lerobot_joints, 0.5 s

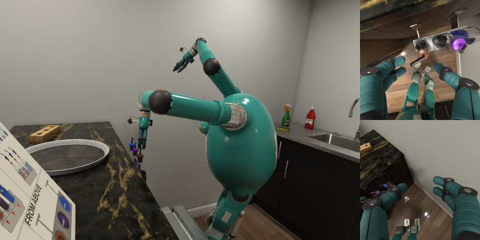R joints 157 -15 101 102 81 95 -144, 440 -240 1390, 68 0 -73, -1 -100 -1, 50, tips 0 -34 146, 12 33 147, -12 33 147. L joints 94 70 -80 109 -85 85 -6, 445 236 997, 5 6 -100, 43 -90 -3, 55, tips 0 37 145, 12 -36 146, -12 -35 146. Torso joints 485. Base. Camera -57 1192 1373, 29 -93 -22, -95 -31 5
{"right_j1.pos": 157.5, "right_j2.pos": -14.8, "right_j3.pos": 101.3, "right_j4.pos": 102.3, "right_j5.pos": 81.2, "right_j6.pos": 94.6, "right_j7.pos": -144.1, "right_grip.pos": 40, "right_thumb_x.pos": 0.0, "right_thumb_y.pos": -34.1, "right_thumb_z.pos": 145.7, "right_index_x.pos": 11.5, "right_index_y.pos": 33.1, "right_index_z.pos": 146.8, "right_middle_x.pos": -11.5, "right_middle_y.pos": 33.1, "right_middle_z.pos": 146.8, "left_j1.pos": 94.4, "left_j2.pos": 70.1, "left_j3.pos": -80.1, "left_j4.pos": 109.2, "left_j5.pos": -84.6, "left_j6.pos": 84.6, "left_j7.pos": -5.9, "left_grip.pos": 44, "left_thumb_x.pos": 0.0, "left_thumb_y.pos": 36.7, "left_thumb_z.pos": 145.3, "left_index_x.pos": 11.5, "left_index_y.pos": -35.7, "left_index_z.pos": 146.4, "left_middle_x.pos": -11.5, "left_middle_y.pos": -35.3, "left_middle_z.pos": 146.3, "t1.pos": 485.0, "forward.pos": 0.0, "left.pos": 0.0, "turn_left.pos": 0.0}

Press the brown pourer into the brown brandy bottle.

{"right_j1.pos": 157.6, "right_j2.pos": -14.8, "right_j3.pos": 101.2, "right_j4.pos": 102.3, "right_j5.pos": 81.2, "right_j6.pos": 94.6, "right_j7.pos": -144.1, "right_grip.pos": 40, "right_thumb_x.pos": 0.0, "right_thumb_y.pos": -34.4, "right_thumb_z.pos": 146.0, "right_index_x.pos": 11.5, "right_index_y.pos": 33.5, "right_index_z.pos": 146.9, "right_middle_x.pos": -11.5, "right_middle_y.pos": 33.5, "right_middle_z.pos": 146.9, "left_j1.pos": 105.4, "left_j2.pos": 69.6, "left_j3.pos": -74.8, "left_j4.pos": 118.3, "left_j5.pos": -74.0, "left_j6.pos": 95.7, "left_j7.pos": 6.7, "left_grip.pos": 44, "left_thumb_x.pos": 0.0, "left_thumb_y.pos": 36.9, "left_thumb_z.pos": 145.3, "left_index_x.pos": 11.5, "left_index_y.pos": -36.1, "left_index_z.pos": 146.1, "left_middle_x.pos": -11.5, "left_middle_y.pos": -35.2, "left_middle_z.pos": 146.3, "t1.pos": 484.7, "forward.pos": 0.0, "left.pos": 0.0, "turn_left.pos": 0.0}
